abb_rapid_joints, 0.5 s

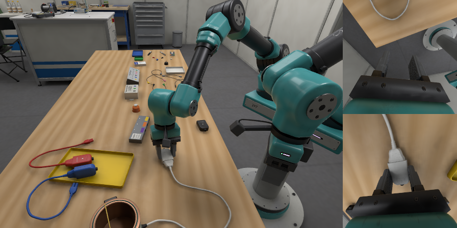R joints -9 59 76 -14 42 131, 763 -118 823, 9 19 -98, 93 -37 1, 39. L joints -12 40 93 -26 52 146, 678 191 970, 4 0 -100, -89 -46 -3, 48. Camera 1054 299 1324, -50 -67 -55, -81 59 2
T_ROB_R: MoveAbsJ [-9.4,59.5,76.0,-14.4,41.9,130.5], vmax, fine, tool0;
T_ROB_R: g_MoveTo 39.4;
T_ROB_L: MoveAbsJ [-11.7,39.9,92.9,-26.0,52.3,145.5], vmax, fine, tool0;
T_ROB_L: g_MoveTo 48.1;

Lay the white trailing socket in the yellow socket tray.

T_ROB_R: MoveAbsJ [-10.0,57.0,73.2,-13.9,45.1,128.3], vmax, fine, tool0;
T_ROB_R: g_MoveTo 0.0;
